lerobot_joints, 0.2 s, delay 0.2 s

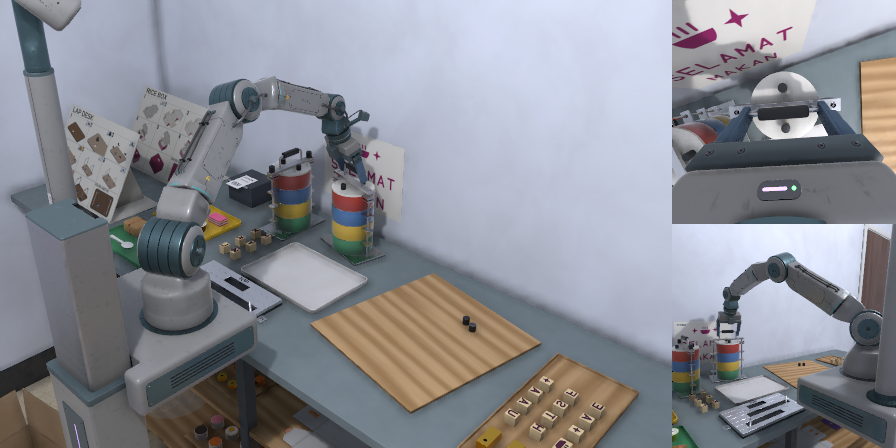R joints -28 53 -26 64 15 48 20, 770 143 251, 35 -8 -93, -24 -97 0, 94. Torso joints 606. Base. Camera -634 -1107 1091, 64 60 -47, 69 -73 1
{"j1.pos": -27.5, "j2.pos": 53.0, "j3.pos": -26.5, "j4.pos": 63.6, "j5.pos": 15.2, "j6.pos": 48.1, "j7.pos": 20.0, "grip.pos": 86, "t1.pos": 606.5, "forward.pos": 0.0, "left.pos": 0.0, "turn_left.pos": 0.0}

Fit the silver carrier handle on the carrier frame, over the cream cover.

{"j1.pos": -27.5, "j2.pos": 53.7, "j3.pos": -26.2, "j4.pos": 64.3, "j5.pos": 15.3, "j6.pos": 46.8, "j7.pos": 20.0, "grip.pos": 77, "t1.pos": 606.5, "forward.pos": 0.0, "left.pos": 0.0, "turn_left.pos": 0.0}
